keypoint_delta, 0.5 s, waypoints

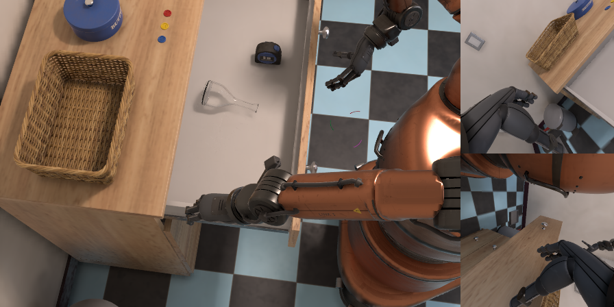R 215 1261 743, -78 62 11, -14 -1 -99, 81, tips 12 -11 103, 17 89 104, 3 90 105, -11 90 103. L -67 1045 302, 0 100 0, 99 0 -14, 81, tips 13 10 103, 18 -89 104, 3 -89 105, -11 -90 102. Camera 1361, -4 92 38, 100 4 0

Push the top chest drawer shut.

R498512501500501500500501500t500500500i500500500m500501500r500499500 L500500500
